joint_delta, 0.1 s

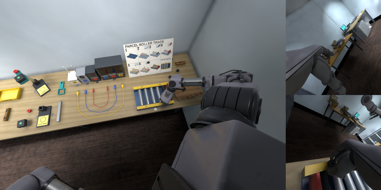R joints -39 51 108 84 -59 -95, 165 -382 78, 0 0 -100, 1 100 0, 26, tips 15 24 124, 22 64 125, 5 66 125, -11 40 66, -27 38 59. L joints 20 10 80 -54 -109 75, 436 496 297, -26 37 -89, 11 -91 -41, 96, tips 15 12 123, 26 -105 124, 5 -106 125, -16 -106 122, -40 -102 103. Torso joints 636. Base. Head -60 68. Camera 189 -49 924, 19 -32 -93, -87 -50 0

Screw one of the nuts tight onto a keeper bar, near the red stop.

R406530534498736701493t500507499i500498500m500496499r500500500l500500500 L501500500500500500500t500500500 B500500500
